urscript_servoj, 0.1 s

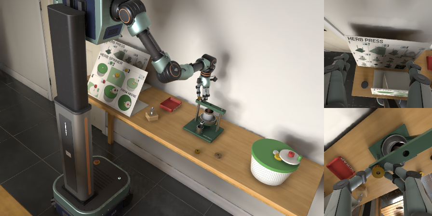R joints 8 37 80 36 -90 114, 451 -478 972, 0 0 -100, -49 -87 0, 28, tips 0 -23 145, 12 22 146, -12 21 146. L joints -3 10 139 7 -106 100, 441 259 1162, 50 2 -87, 5 -100 0, 126, tips 0 75 145, 12 -74 147, -12 -74 147. Torso joints 930. Base. Camera -927 -1119 1862, 69 46 -55, 60 -79 10
servoj([0.1440, 0.6402, 1.4030, 0.6366, -1.5792, 1.9828]) # right
rq_move(199) # right
set_thumb([0.000, -0.023, 0.145]) # right
set_index([0.012, 0.022, 0.146]) # right
set_middle([-0.012, 0.021, 0.146]) # right
servoj([-0.0555, 0.1708, 2.4301, 0.1243, -1.8461, 1.7386]) # left
rq_move(0) # left
set_thumb([0.000, 0.075, 0.145]) # left
set_index([0.012, -0.074, 0.147]) # left
set_middle([-0.012, -0.074, 0.147]) # left
set_torso([0.930])
set_base([0.000, 0.000, 0.0000])

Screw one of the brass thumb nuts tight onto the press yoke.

servoj([0.1429, 0.6447, 1.4030, 0.6468, -1.5753, 1.4744]) # right
set_index([0.012, 0.023, 0.146]) # right
set_middle([-0.012, 0.022, 0.146]) # right
servoj([-0.0559, 0.1702, 2.4312, 0.1239, -1.8465, 1.7384]) # left
set_base([0.000, 0.000, -0.0001])
